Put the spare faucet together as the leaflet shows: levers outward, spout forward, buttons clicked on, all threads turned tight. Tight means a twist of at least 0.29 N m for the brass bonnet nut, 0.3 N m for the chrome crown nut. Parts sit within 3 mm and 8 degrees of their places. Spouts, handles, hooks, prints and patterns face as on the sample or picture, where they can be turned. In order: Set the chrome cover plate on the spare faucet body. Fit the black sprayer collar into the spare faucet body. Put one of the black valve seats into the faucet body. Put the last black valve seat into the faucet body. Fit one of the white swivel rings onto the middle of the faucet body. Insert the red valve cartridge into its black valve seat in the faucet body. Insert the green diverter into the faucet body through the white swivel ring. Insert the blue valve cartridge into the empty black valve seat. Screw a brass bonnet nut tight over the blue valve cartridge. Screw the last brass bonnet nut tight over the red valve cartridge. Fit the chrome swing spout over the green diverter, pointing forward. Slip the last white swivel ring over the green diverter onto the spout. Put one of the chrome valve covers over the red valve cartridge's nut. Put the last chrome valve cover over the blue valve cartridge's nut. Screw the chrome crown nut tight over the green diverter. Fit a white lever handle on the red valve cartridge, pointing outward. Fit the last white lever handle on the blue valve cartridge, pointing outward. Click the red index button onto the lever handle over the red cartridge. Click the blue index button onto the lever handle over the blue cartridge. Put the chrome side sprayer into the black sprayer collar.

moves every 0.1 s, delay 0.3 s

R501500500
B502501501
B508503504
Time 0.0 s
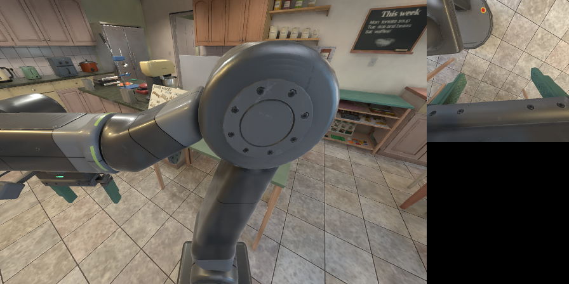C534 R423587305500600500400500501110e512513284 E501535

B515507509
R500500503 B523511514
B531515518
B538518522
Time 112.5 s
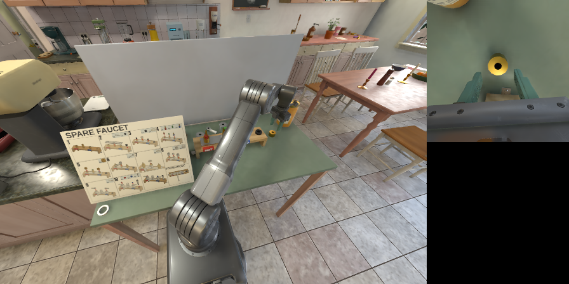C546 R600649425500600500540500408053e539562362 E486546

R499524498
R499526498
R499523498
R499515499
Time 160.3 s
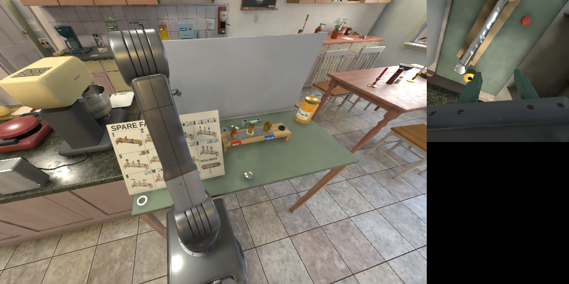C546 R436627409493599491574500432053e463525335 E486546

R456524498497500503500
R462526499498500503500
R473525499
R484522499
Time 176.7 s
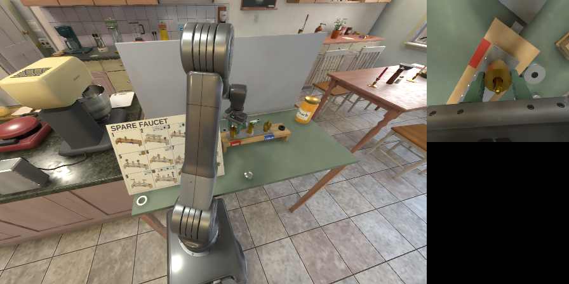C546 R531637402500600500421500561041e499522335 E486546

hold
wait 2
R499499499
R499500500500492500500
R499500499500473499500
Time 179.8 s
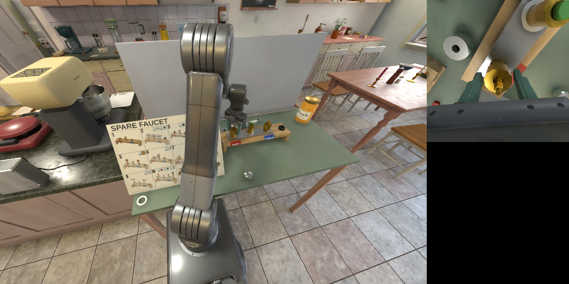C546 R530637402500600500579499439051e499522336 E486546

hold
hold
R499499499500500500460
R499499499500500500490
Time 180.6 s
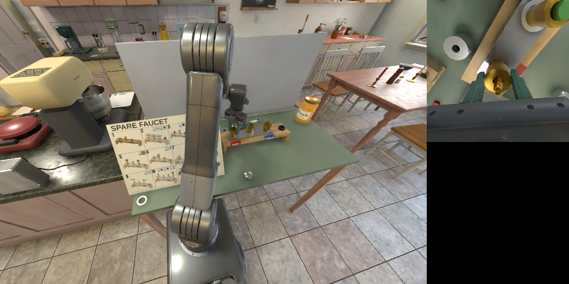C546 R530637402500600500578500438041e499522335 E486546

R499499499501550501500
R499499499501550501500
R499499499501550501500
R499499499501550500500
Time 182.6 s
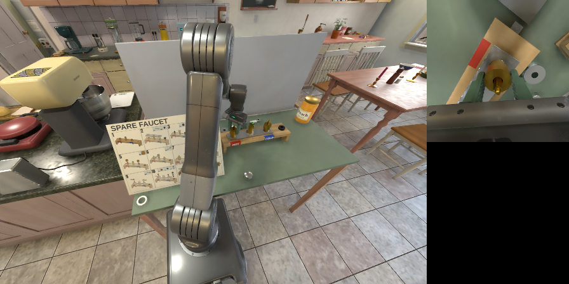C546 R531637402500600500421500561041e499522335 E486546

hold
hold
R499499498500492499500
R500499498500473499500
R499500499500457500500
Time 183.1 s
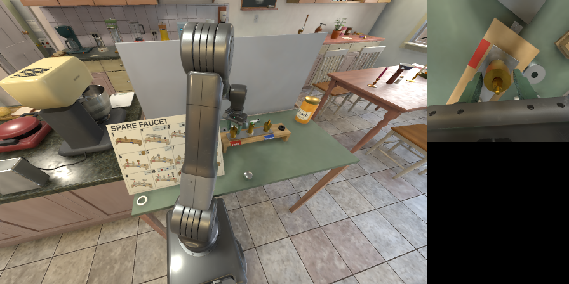C546 R531637402500600501421500561051e499522335 E486546

R499500499500451500500
R500499499500451500500
R500499499500451500500
R499499499500450499500
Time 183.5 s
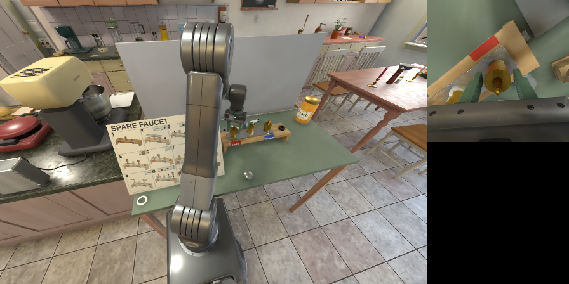C546 R530638402500600501402500521051e499522335 E486546

R499499498500450499500
R499499498500450500500
R500499499500450500500
R500499499500450500500
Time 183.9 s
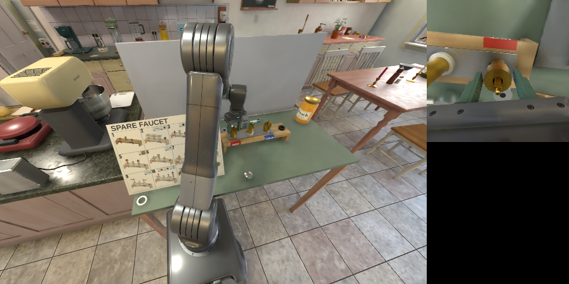C546 R530637402500600501413501450051e499522335 E486546

R499499499500450499500
R499499499500450499500
R499499499500450500500
R500500498500451500500
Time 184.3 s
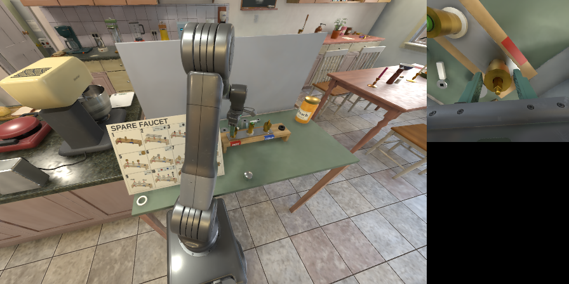C546 R530637402499600500470500405051e499522335 E486546

R500500498500451500500
R500499499500454499500
R499499499500463499500
R499499499500475500500
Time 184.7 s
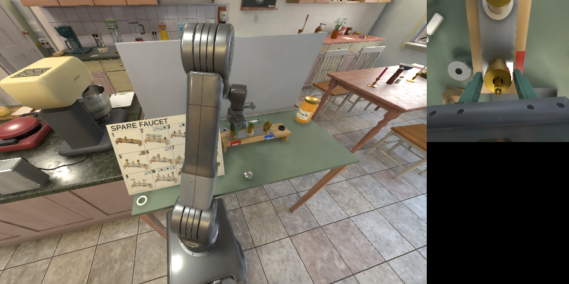C546 R530638402500600500541500409051e499522335 E486546

R499499499500488500500
hold
hold
R500499499500500500460
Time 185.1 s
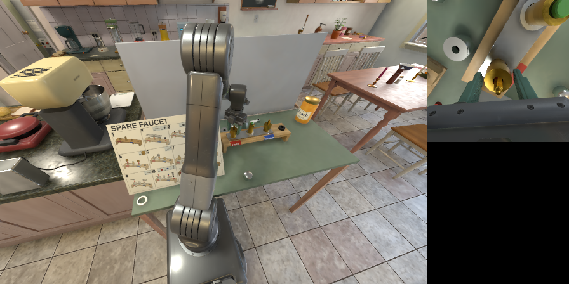C546 R530637402500600500579500438051e499522336 E486546

R500499499500500500460
R499499499500501500460
R499499499501501500460
R499499499501501500490
R499499499500516500490
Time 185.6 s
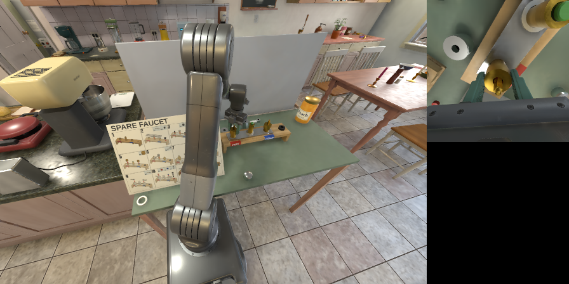C546 R531637402500600499579499439041e499522336 E486546

R499499499500535501490
R499499499501536501500
R499499499501526500500
R499499499501519500500
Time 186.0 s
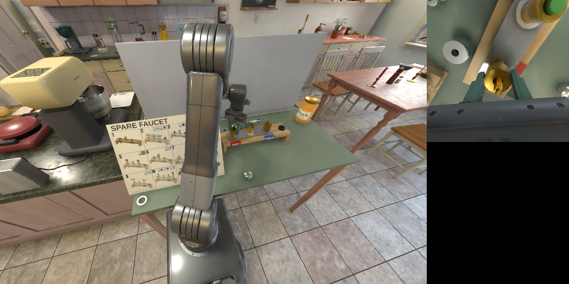C546 R531637402500600500568499427041e499522336 E486546

R499499499501517501500
R499499499501516500500
R499499499501517500500
R499499499501527501500
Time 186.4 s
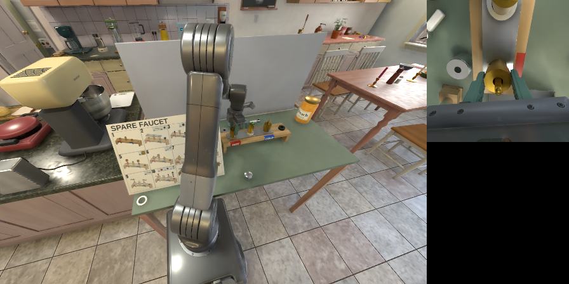C546 R531637402500600499535499406041e499522336 E486546

R499499499501540500500
R499499499501548500500
R499499499501549500500
R499499499501539500500
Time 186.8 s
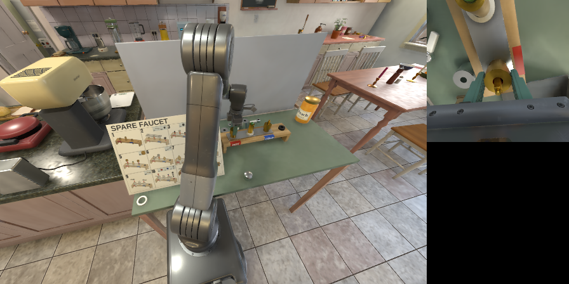C546 R531638402500600499501499400041e499522336 E486546

R499499499501526500500
R499499499501518500500
R499499499501517500500
R499499499501517500500
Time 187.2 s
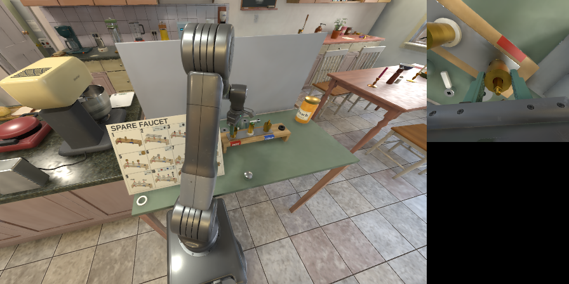C546 R530638402500600499442499418041e499522336 E486546

R499499499502516500500
R499499499502516500500
R499499499501516500500
R499499499501516500500
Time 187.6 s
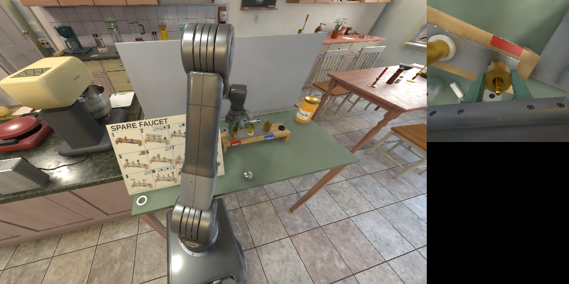C546 R530638402500600500424499436041e499522336 E486546

R499499499501517499500
R499499499501517499500
R499499499501517499500
R499499499501527499500
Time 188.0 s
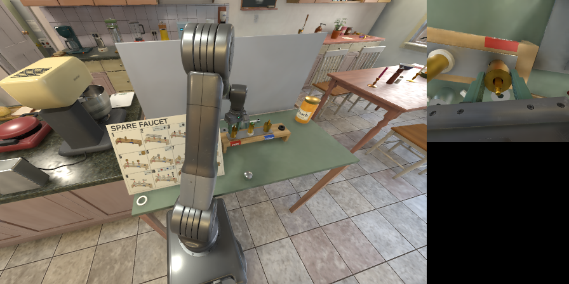C546 R530638402500600500410500456041e499522336 E486546

R499499499501539499500
R499499499501537499500
R499499499501526499500
R499499499501518499500
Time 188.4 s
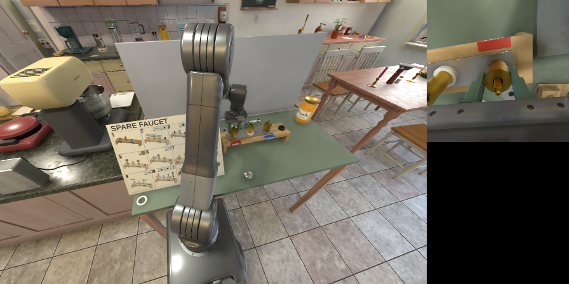C546 R530638402500600500400500490041e499522335 E486546

R499499499501516499500
R499499499501517499500
R499499499501517499500
R499499499501519499500
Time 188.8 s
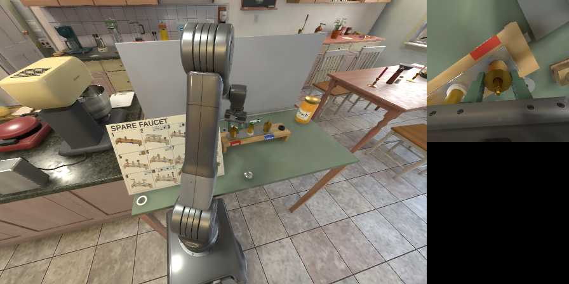C546 R530638402500600500404500528041e499522335 E486546

R499499499501522499500
R499499499501516499500
hold
hold
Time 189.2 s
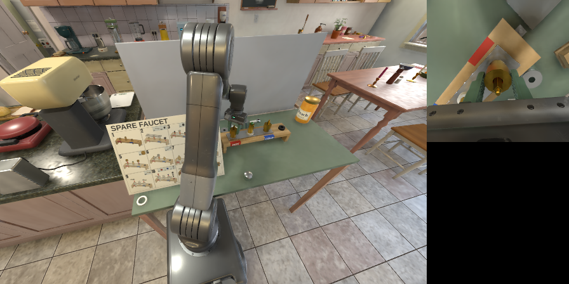C546 R530638402500600501415500553041e499522335 E486546

R499499499500500500510
hold
hold
hold
R499499499501498499500
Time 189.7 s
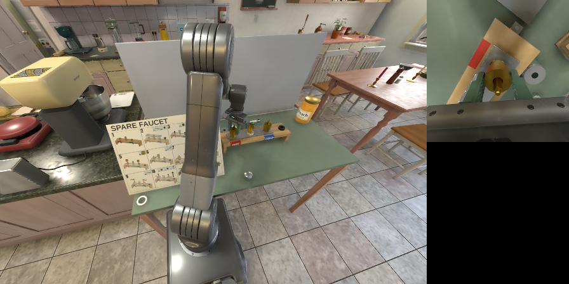C546 R530638402500600500421500561041e499522335 E486546

R500499499501483499500
R500499498500464500500
R500499499500453500500
R499500499500451500500
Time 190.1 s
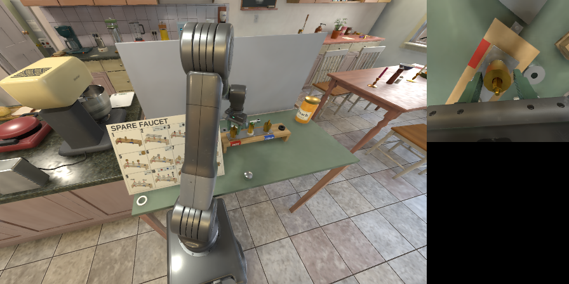C546 R530638402501600501419500558051e499522335 E486546

R499500499500451499500
R500499499500450499500
R499499498500450500500
R499499498500450500500
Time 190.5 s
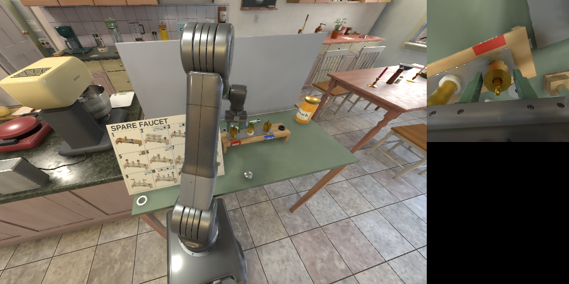C546 R530638402500600501400500494051e499522335 E486546

R500499499500450499500
R500499499500450499500
R499499499500450499500
R499499499500450500500
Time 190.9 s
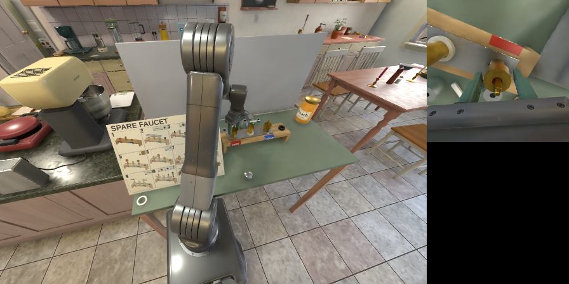C546 R530638402499600501430500428051e499522335 E486546

R499499498500451500500
R500500498500451499500
R500499499500450499500
R499499499500451500500
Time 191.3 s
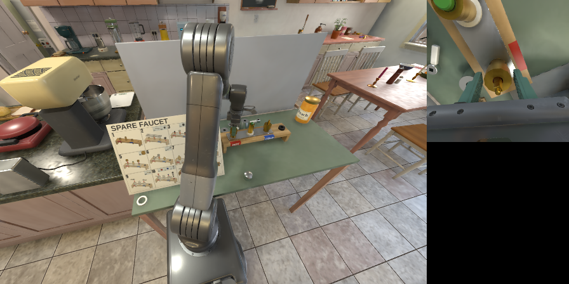C546 R530638402499600500497500400051e499522335 E486546

R499499499500459500500
R500499499500469500500
R499499499500482500500
R499499499500493500500
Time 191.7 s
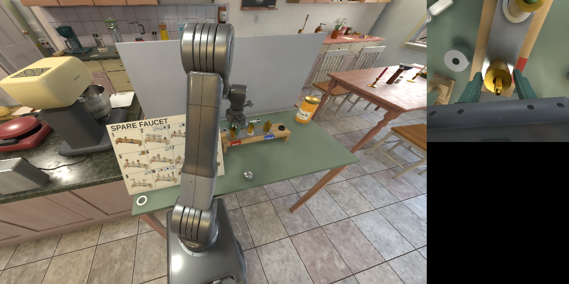C546 R530638402500600500563500423051e499522335 E486546

hold
hold
R500500498500500500460
R500500498500500500460
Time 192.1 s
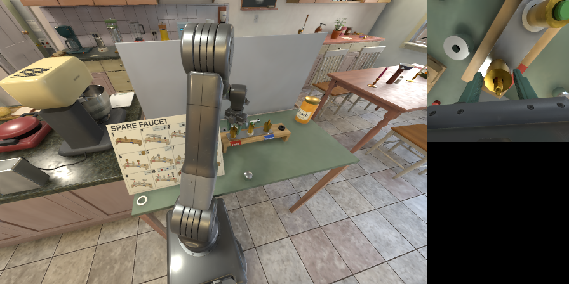C546 R530638402500600500579500439051e499522336 E486546

R499499499500500500460
hold
hold
R499499499500500500490
R499499499500502500490
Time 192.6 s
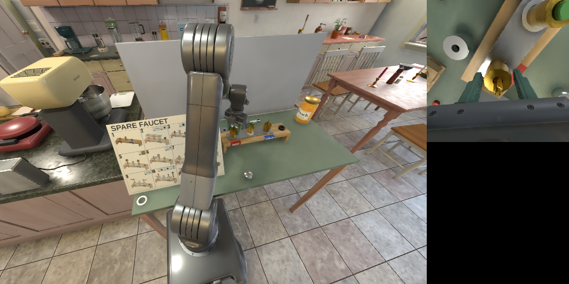C546 R530638402500600499579500439044e499522336 E486546

R499499499501517500490
R499499499501536500500
R499499499500547500500
R499499499500550500500
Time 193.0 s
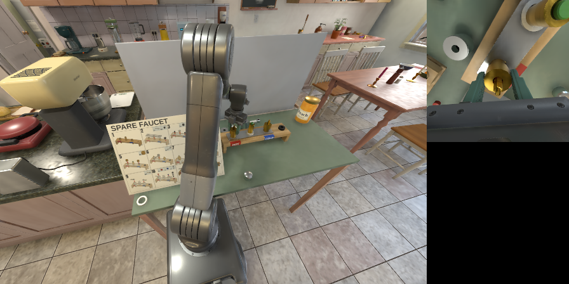C546 R530638402500600499577500436041e499522336 E486546

R500499499501550500500
R500499499501550500500
R500499499501550500500
R499499499501550500500
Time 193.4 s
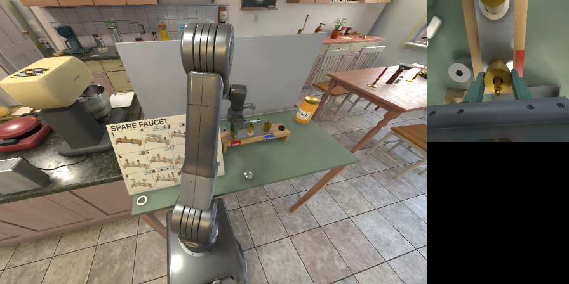C546 R530638402499600500519500402041e499522336 E486546

R499499499501549500500
R499499499501549500500
R499499499501550500500
R499499498501550500500
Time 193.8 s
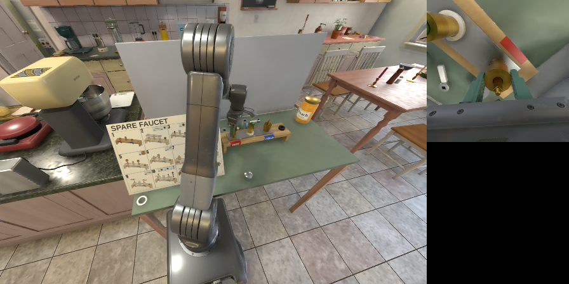C546 R530638402500600500448500415041e499522336 E486546

R499499498501550500500
R499499498501550500500
R499499498501550500500
R499499498501549500500
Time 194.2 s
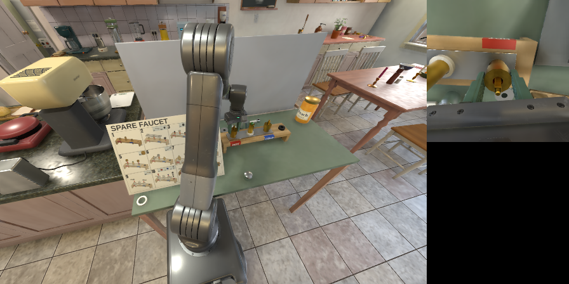C546 R530638402500600500404500471041e499522335 E486546

R499499498501542500500
R499499498501531500500
R499499498501518500500
hold
